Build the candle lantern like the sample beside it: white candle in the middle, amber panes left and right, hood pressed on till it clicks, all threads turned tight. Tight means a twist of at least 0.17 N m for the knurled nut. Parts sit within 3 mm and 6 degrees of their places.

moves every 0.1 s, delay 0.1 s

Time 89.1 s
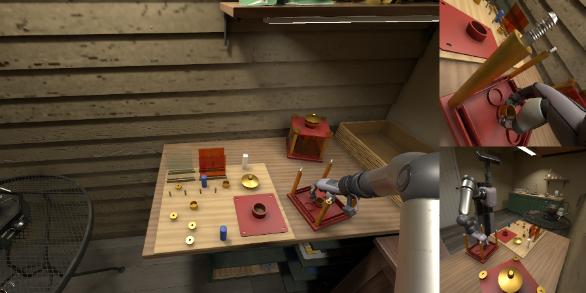C537 R584639356502600503445499583021t513520605i520552605m505556605r492536547e567547290

R500498499t500498500i500503500m500503500
Rt500497500i500504500m500504500
Rt500495500i500508500m500507500r500499502
Rt500496500m500505500r500499504
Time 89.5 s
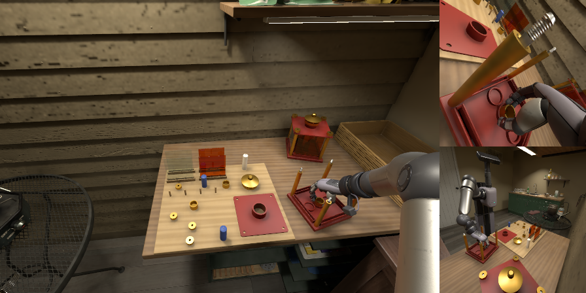C537 R584639356502600503445499583029t513517605i520557605m506560605r492536548e567546290

R499499500t500498500i500506501r500498505
Rr500499505
Rt500501500r500499504
hold
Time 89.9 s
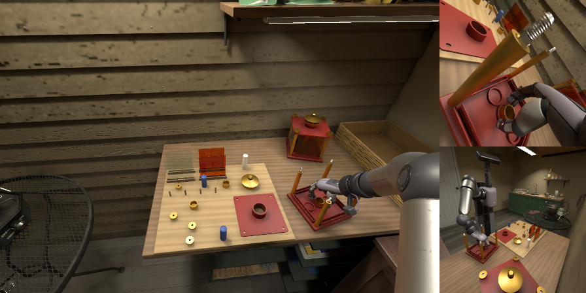C537 R584639356502600503445499583036t513515605i520563606m506563605r492534553e567547290

R499498499r500500502
R499493499
R499488499
R499488499e509493491
Re521496485
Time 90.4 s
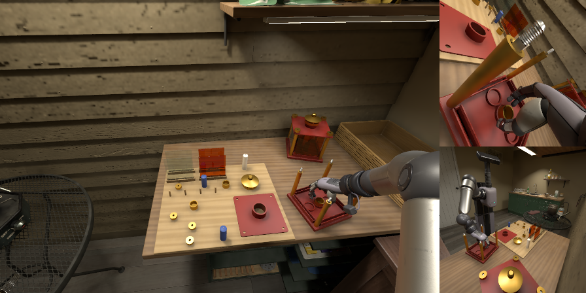C537 R584637356502600503445499583035t513516605i520563606m506563605r492534555e567546290

R499496499e531501481
Re532504480
Re530507481
Re528509482
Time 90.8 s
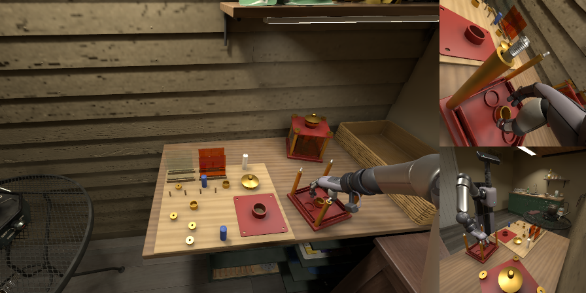C537 R584636355502600503445499583035t513516605i520563606m506563605r492534555e575545284

Re526511483
Re524512484
Re522513485
Re521515486
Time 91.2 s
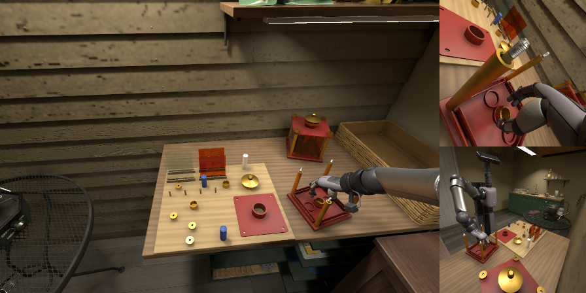C537 R583636356502600503445499583035t513516605i520563606m506563605r492534555e585549277

Re519515486
R500499500e518517487
Re517518487
Re517520487
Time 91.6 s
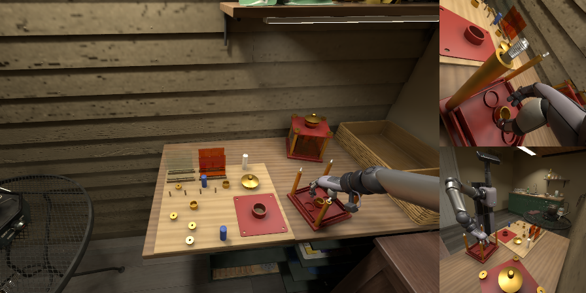C537 R583635356502600503445499583035t513516605i520563606m506563605r492534555e591555273

Re516521487
Re515523488
R500499499500500499500e514524488
Re512523489
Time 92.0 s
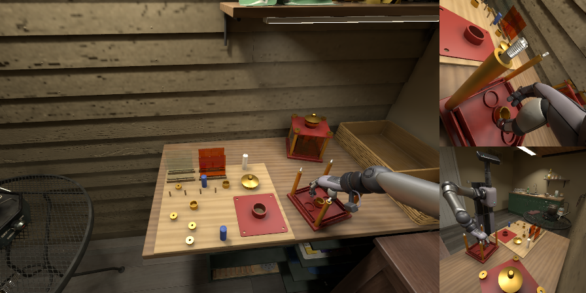C537 R583635356502600503445499583035t513516605i520563606m506563605r492534555e596562269

R499487499t500497500i500503500m500503500e510516489
R496470499
R491451500
R485440499
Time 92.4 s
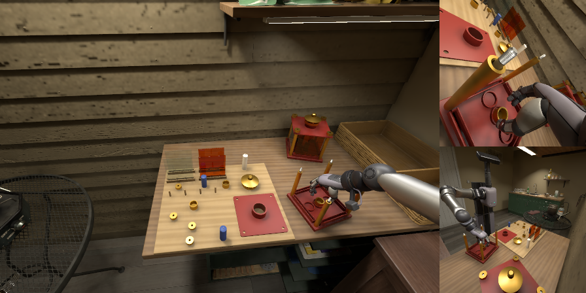C537 R583630356502600503445499583039t513514605i520565606m506566605r492534555e599564265

R479436499
R475436499500501500500
R465446499
R453462499
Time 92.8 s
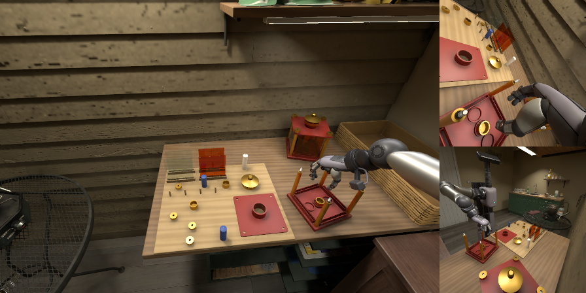C537 R576609356502600503445499584040t513513605i520566606m506566605r492534555e597556263

R442483499499501500500e487480509
R436500499
R434512499499501501500
R434519498
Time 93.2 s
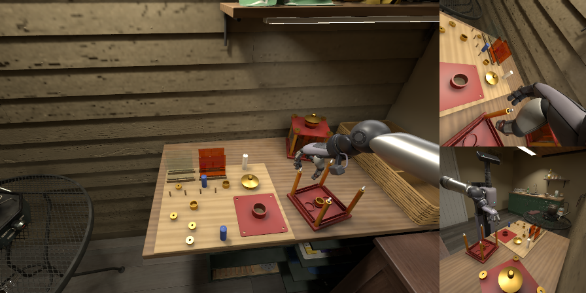C537 R560603356503600502446499584040t513513605i520566606m506566605r492534555e594550266

R434522498500501501500
R434523498
R434523498500501501500e459481529
R434523498499501501500e453482529
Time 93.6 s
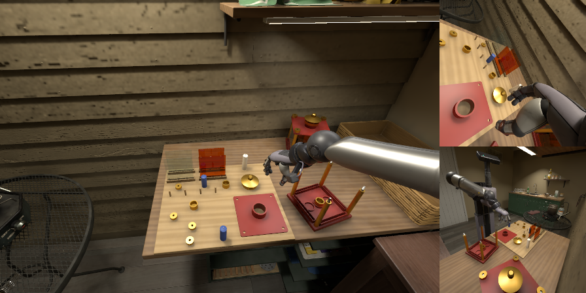C537 R536611356502600502447499585040t513513605i520566606m506566605r492534555e580541276

R433523498e446484529
R434523498e438484527
R434523498500501501500e433487524
R434522498e428491521
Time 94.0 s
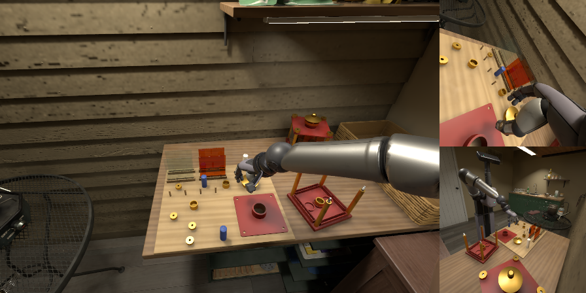C537 R514619355501600501448500585040t513513605i520566606m506566605r492534555e561536286

R434523498500501501500e426496517
R434523498500501500500e425502513
R437523498e430508509
R442522498500501501500e437513506
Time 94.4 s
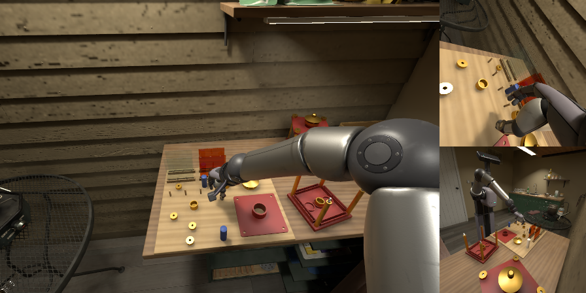C537 R494626355501600500449500586040t513513605i520566606m506566605r492534555e543535290

R455520498500501501500
R471517499
R486513499
R496508500
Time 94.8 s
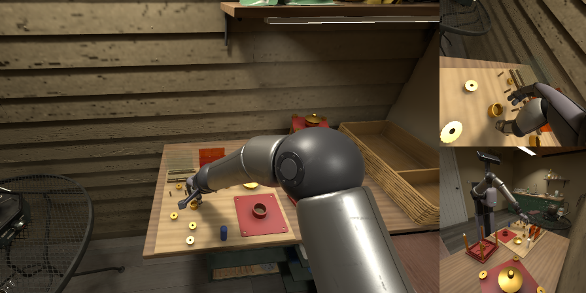C537 R478633355500600500450500586040t513513605i520566606m506566605r492534555e525539292

hold
R500501500
R500500499
hold
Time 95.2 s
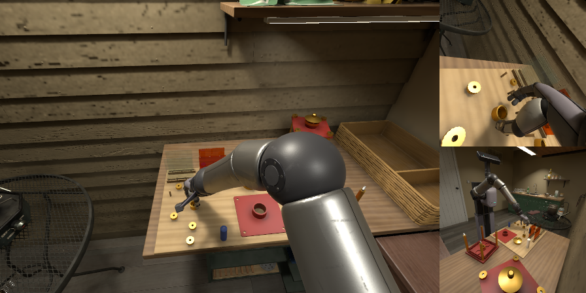C537 R477635355500600500450500586040t513513605i520566606m506566605r492534555e522540292

hold
R500500499
R500503499
R500507499
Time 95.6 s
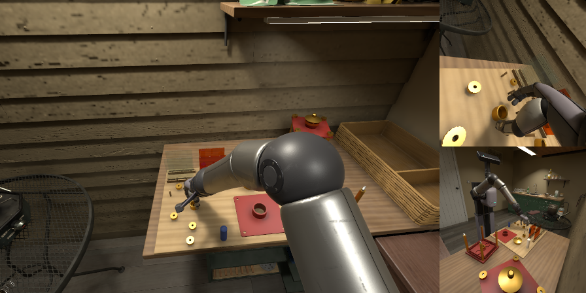C537 R477636355500600500450500586040t513513605i520566606m506566605r492534555e521540292

R500511499
R499511499t500505500i500495500m500496500
R500509499t500506500i500494500m500495500
R499506499t500506500i500493500m500495500
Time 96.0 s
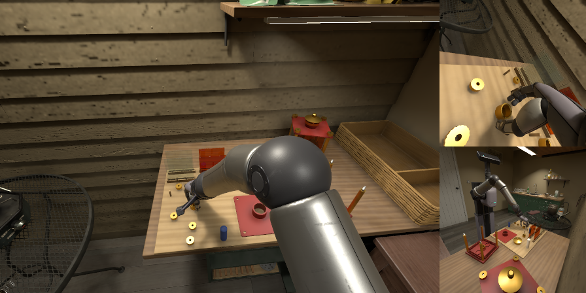C537 R477639355500600500450500586034t513516605i520562606m506563605r492534555e517542292

R500503499t500505500i500493500m500495500
Rt500505500i500493500m500495500
R500500499t500505500i500493500m500495500
Rt500503499i500498499m500495500
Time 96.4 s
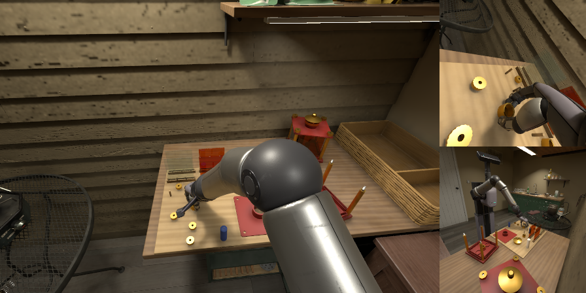C537 R477640355500600500450500586024t513521605i520556606m506558605r492534555e516543292

Ri499497499m500499500
Rt501509498i499494498m500497499r500500499
Rt501516496i498491498m499495498r500500497
Rt502519495i498490497m499493497
R500496500
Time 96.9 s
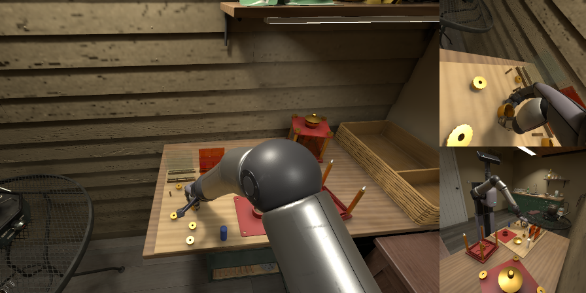C537 R477641355500600500450500586021t512521605i520554606m505557605r492534554e516543292

R501490500i499489497m500492497r500500498
R509481500r500500498
R523474499r500500498
R540470498
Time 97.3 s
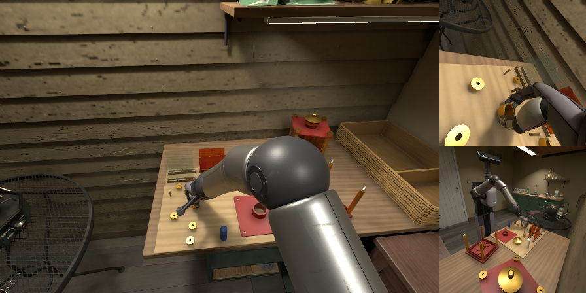C537 R479637355500600500450500586020t512522605i521554606m505556605r492534551e522540292

R553470498499501500500r500500498
R561472498
R565475498
R566475499r500501498
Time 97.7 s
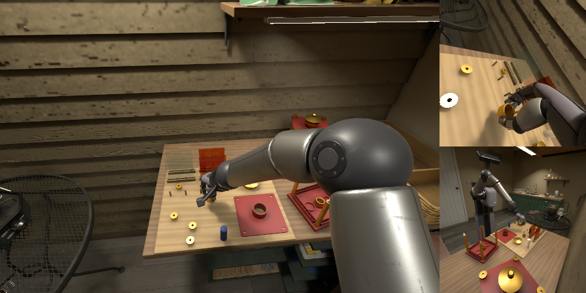C537 R496627355500600500451500587020t512522605i521553606m505556605r492534549e545534289

R565475498500500500500e580508480
R565475498e576513475
R565475498500501500500e570517472
R566475499r499501499
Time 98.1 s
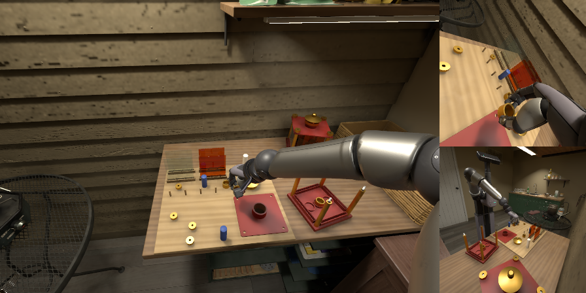C537 R518619354500600500451500587020t512522605i521553606m505556605r492535547e570537281

R566475499
R566475499
R565476499
R565475499
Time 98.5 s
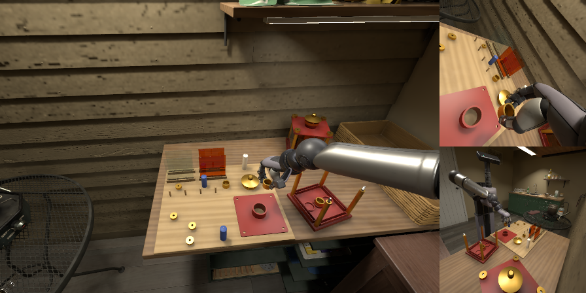C537 R541611354500600500451500587020t512522605i521553606m505556605r491536547e587544271

R565476499500501499500e528522474
R564481499
R561489498
R551498498
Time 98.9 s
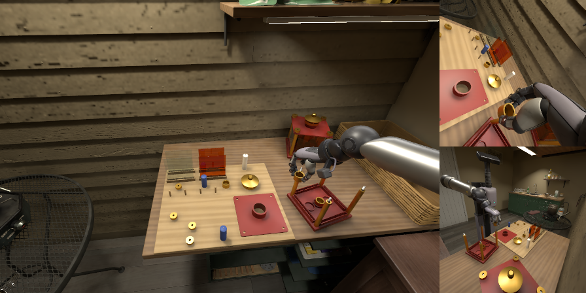C537 R563604354500600500452500588020t512522605i521553606m505556605r491536547e596551263

R536503499
R520505500
R508505500
hold
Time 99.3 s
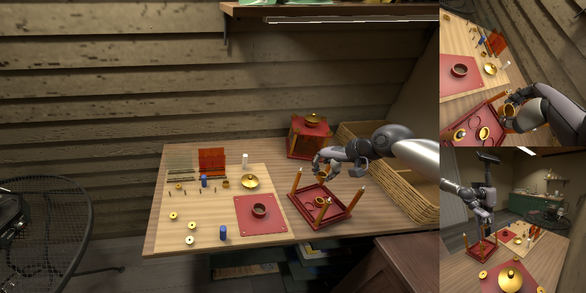C537 R575605353500600500452500588020t512522605i521553606m505556605r491536547e598554261

hold
hold
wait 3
R498499500
Rt503518494i497489496
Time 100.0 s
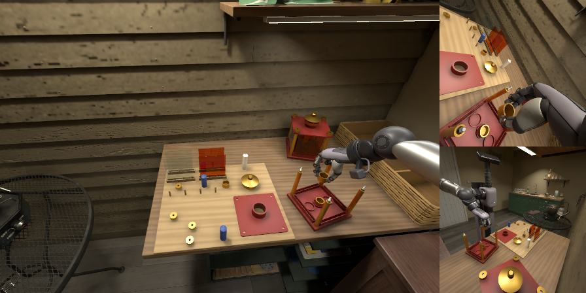C537 R575606353500600500452500588020t512522605i521553606m505556605r491536547e598555261

hold
hold
R498499499500502501500
R498500499501503502500
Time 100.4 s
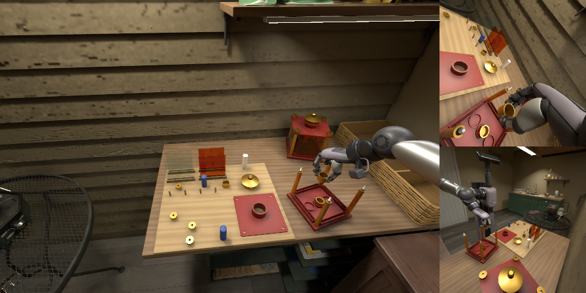C537 R575606353500600500452500588020t512522604i520554606m505556605r491536547e598555261

R498500499501505504500
R498502498501506505500
R498507498501506504500
R498515498501505503500
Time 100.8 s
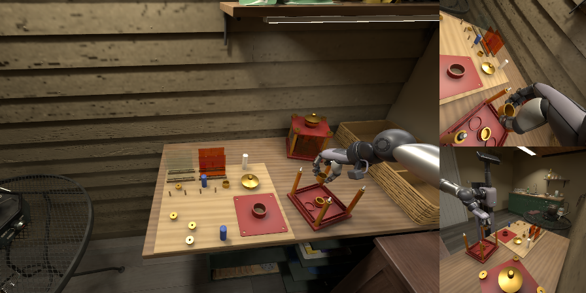C537 R575606353496600501457498590020t513522604i520554606m505556605r491536547e598555260

R498526499
R499536499
R499542499
R499544499
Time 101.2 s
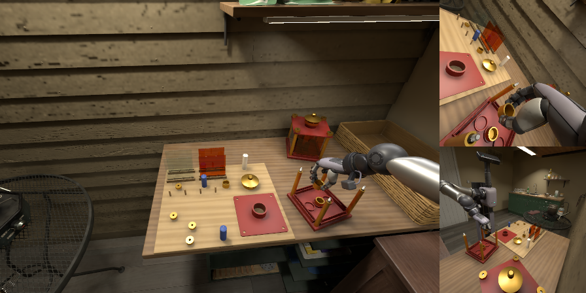C537 R575615353494600502461496592020t513522604i520554606m505556605r491536547e599557260

R499544499
R499542499
R499533500
R499522500
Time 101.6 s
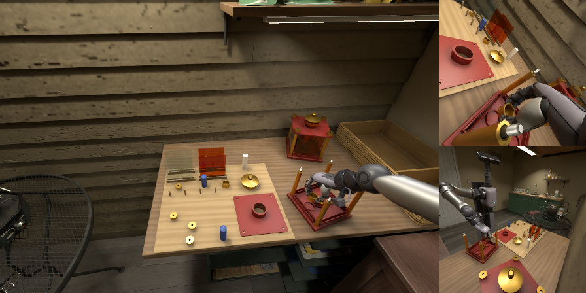C537 R575630353494600502461496592020t513522604i520554606m505556605r491536547e599561263

R499511500
R499505499
R499502499
hold
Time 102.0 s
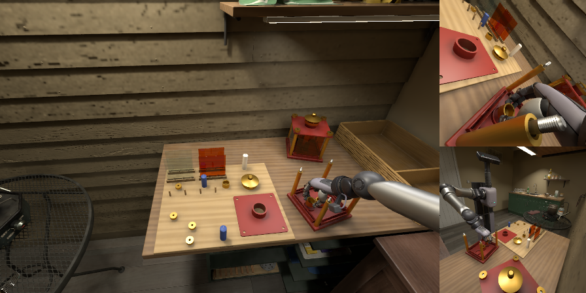C537 R574635353494600502461496592020t513522604i520554606m505556605r491536547e599563265

hold
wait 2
R500500498
R501502497
R502503497
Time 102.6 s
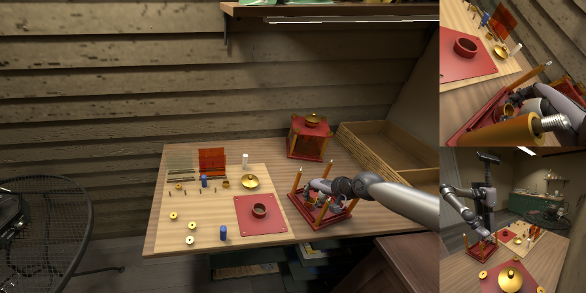C537 R575635353494600502461496592020t513522604i520554606m505556605r491536547e599563264

R501503498
R500503499
R499504500
R499504500t502518495
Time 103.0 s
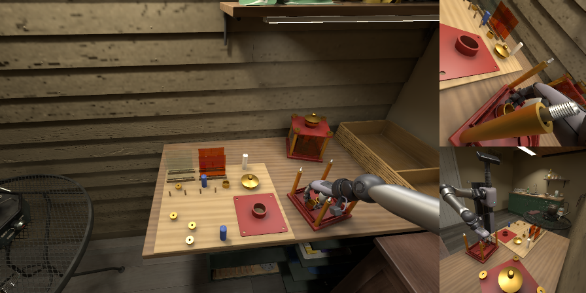C537 R575637352494600502461496592020t513522604i520554606m505556605r491536547e599564264

R499504499
R499503499
hold
hold
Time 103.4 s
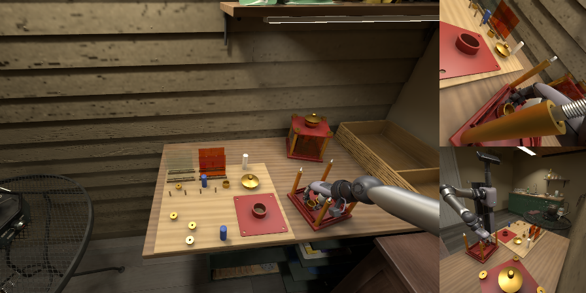C537 R575638352494600502461496592020t512522604i520554606m505556605r491536547e599564265

hold
R499499499500499500500t501513496i499491497m500495498
Rt500504499i500497499m500498499
Rt500499500i500501500m500501500
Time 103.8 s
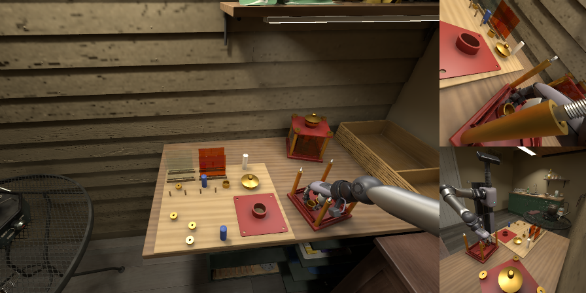C537 R575638352494600502460496592021t512522604i520554606m505556605r491536547e599564265

Rt500498500i499502500m500502500
R499498499500501500500t501497500i499503500m500503500
Rt501496500i500504500m500504500
Rt501495500i500509499m500506500r500499504
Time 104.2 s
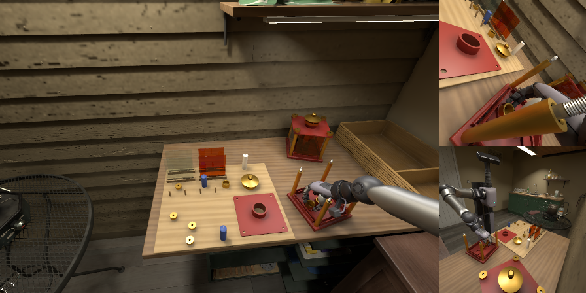C537 R575638352494600502460496592027t512519604i520557606m505559605r491536547e599564265

Rt500497500i500506499m500504500
Ri500503500m500501500r500500505
Rr501499505
R499495500
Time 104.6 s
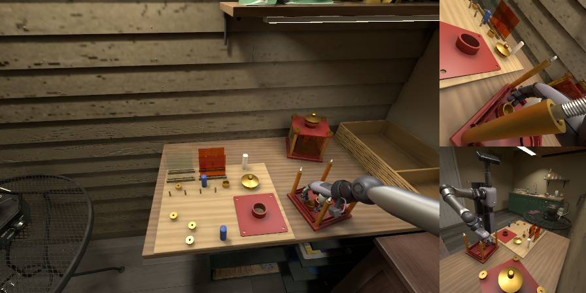C537 R575638352494600502461496592035t512516604i520563605m505563605r491535552e599564265

R499489499r500499503
R499476499e503497493
R499460499
R499445500
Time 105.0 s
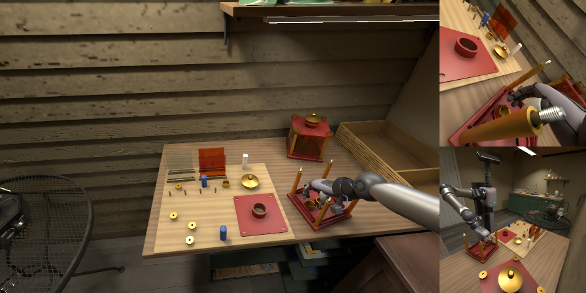C537 R575632352494600502461496592035t512515604i520563606m505563605r491534555e600563262

R499435500
R498433500500499499500t500497500i500503500m500503500
R495436501
R483448505500496498500
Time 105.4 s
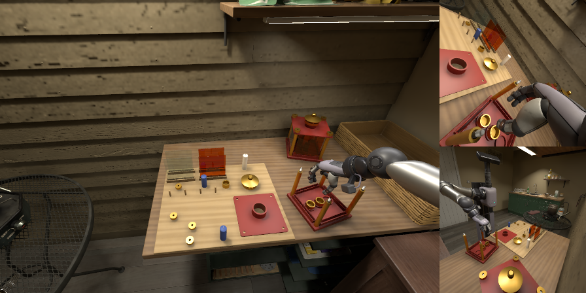C537 R575610353494600502460496592039t512514604i520565606m505565605r491534555e600557259

R466466511501492496500
R449484517502487494500e480482527
R438497521503484493500
R433503523503483493500
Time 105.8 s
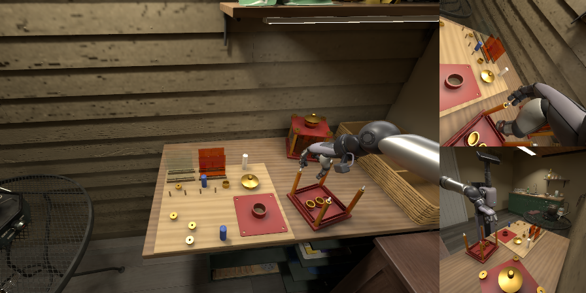C537 R561602358500600503449497586041t512513604i520566606m505566605r491534555e594550266

R431506523504483494500
R430507523504482494500
R430507523505482494500
R431507523506482494500
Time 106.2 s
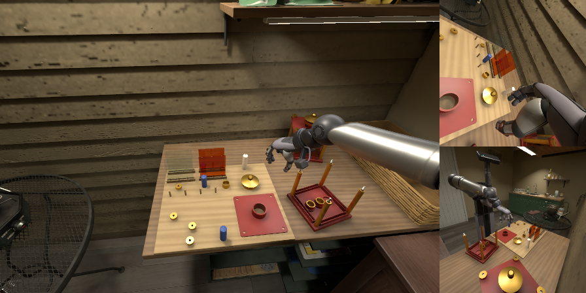C537 R539604366507599508432499574041t512513604i520566606m505566605r491534555e581547280

R431507522506482494500
R432510522506483494500e457512535
R433515521506483495500
R443528518505486496500
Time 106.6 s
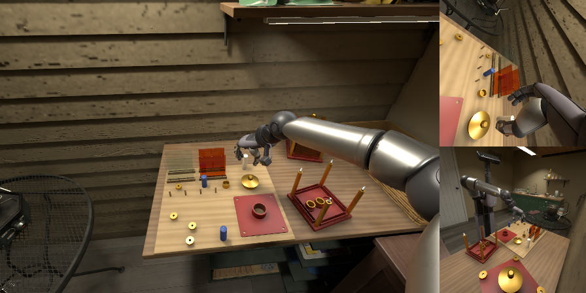C537 R516608374511598516419500558041t512513604i520566606m505566605r491534555e567550292

R457543513504489497500
R474556507503493498500
R487561503
R496554500
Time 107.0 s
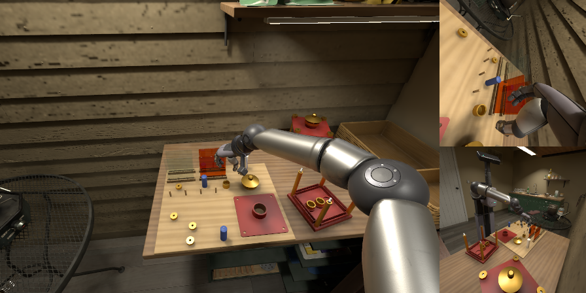C537 R506622378512597520413501550041t512513604i520566606m505566605r491534555e559556298

R499539499
R500523499
R499511499
R499505499
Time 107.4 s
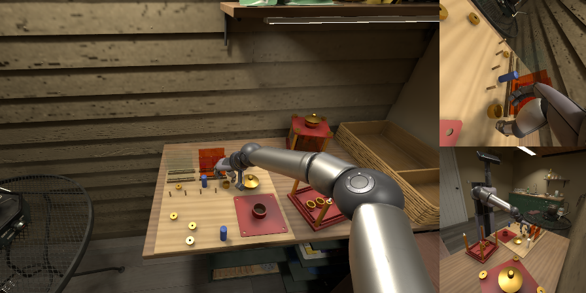C537 R505635378512597521413500549041t512513604i520566606m505566605r491534555e557564301

hold
hold
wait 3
R500498498
hold
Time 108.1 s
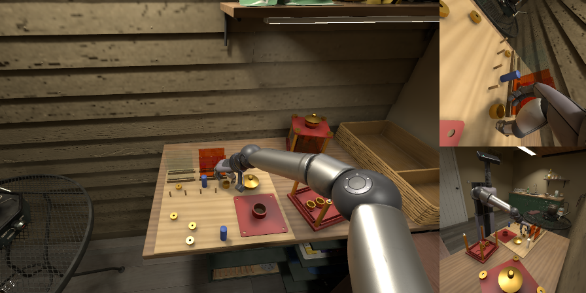C537 R505636378512597521413500549041t512513604i520566606m505566605r491534555e557565301

hold
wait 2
R499503499
R499508499
R500512498
